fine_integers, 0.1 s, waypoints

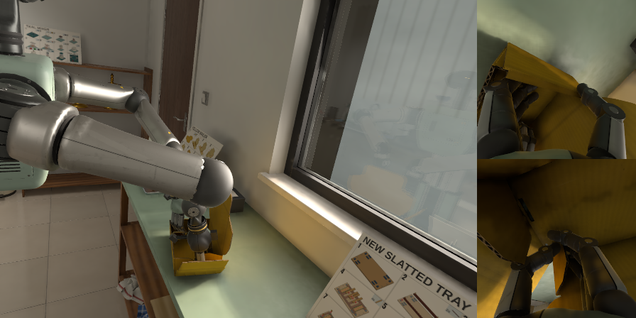R 541 -103 21, 25 -2 -97, 44 89 9, 0, tips 0 -2 140, 23 -5 141, 0 12 148, -23 7 146. L 568 88 56, 43 -4 -90, 86 32 40, 64, tips 0 43 145, 23 -40 147, 0 -38 146, -23 -38 146. Base. Camera 145 -817 669, 52 80 -31, 85 -50 15
54101,-10308,2098,6727,28062,521,0,0,-156,13985,2303,-466,14059,0,1182,14773,-2303,667,14614,56756,8800,5620,16026,22258,3197,6374,0,4343,14492,2303,-4030,14703,0,-3802,14608,-2303,-3753,14610,0,0,0

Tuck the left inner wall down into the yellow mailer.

53730,-10699,693,6679,28326,212,52,0,-256,13985,2303,-314,14145,0,1182,14873,-2303,767,14614,57164,8988,5439,14937,22328,3308,5325,0,3296,14408,2303,-2921,14613,0,-3832,14611,-2303,-3785,14613,-31,11,2
